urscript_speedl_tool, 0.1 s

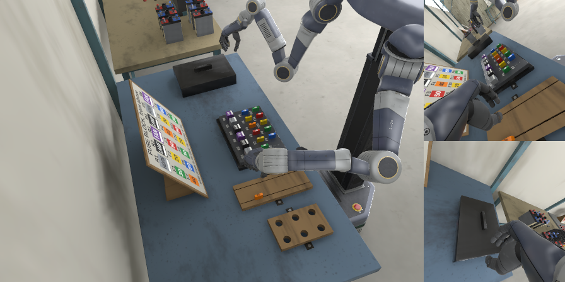R 20 825 1308, 0 100 -1, -96 0 30, 30, tips 15 25 124, 21 69 125, 4 69 125, -12 70 122, -28 72 109. L 95 894 641, 0 100 1, 31 1 -95, 17, tips 15 -31 125, 24 -63 126, 6 -63 126, -10 -40 64, -22 -39 59. Base. Camera 993, -6 75 66, 100 8 0

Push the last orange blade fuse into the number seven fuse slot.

speedl(in_tool([0.000, 0.000, 0.000, 0.00, 0.00, 0.00]), a=5) # right
rq_move(174) # right
set_thumb([0.000, 0.000, 0.000]) # right
set_index([0.000, 0.000, 0.000]) # right
set_middle([0.000, 0.000, 0.000]) # right
set_ring([0.000, 0.000, 0.000]) # right
set_little([0.000, 0.000, 0.000]) # right
speedl(in_tool([-0.089, 0.159, 0.065, 0.00, 0.00, 0.00]), a=5) # left
rq_move(209) # left
set_thumb([0.000, 0.000, 0.000]) # left
set_index([0.000, 0.000, 0.000]) # left
set_middle([0.000, 0.000, 0.000]) # left
set_ring([0.000, 0.000, 0.010]) # left
set_little([0.000, 0.000, 0.000]) # left
set_base([0.000, 0.000, 0.00])
